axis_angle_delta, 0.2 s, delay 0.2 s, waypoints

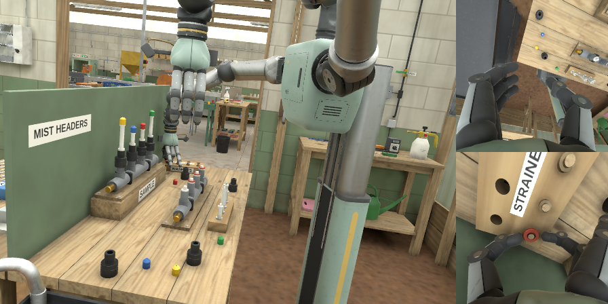R 537 -498 40, 0 1 -100, -38 93 1, 28, tips 0 -24 129, 23 102 129, 0 22 131, -23 102 129. L 494 398 397, -1 0 -100, 0 -100 0, 47, tips 0 33 144, 23 -31 147, 0 -31 147, -23 -31 147. Base. Camera 512 1092 483, -16 -96 -22, -98 14 12

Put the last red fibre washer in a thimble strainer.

right position: 0.0 -0.1 0.0; rotation: 0.03 0.08 1.00 1.3; gripper: 1.5; thumb: 0.0 0.6 0.0; index: 0.0 0.0 0.0; middle: 0.0 -0.9 -0.1; ring: 0.0 0.0 0.1
left position: 0.0 0.1 0.0; rotation: -0.26 -0.96 0.06 0.4; gripper: 4.8; thumb: 0.0 0.0 0.0; index: 0.0 -0.1 -0.1; middle: 0.0 -0.1 -0.1; ring: 0.0 -0.1 -0.1
base: 0.0 0.0 0.0
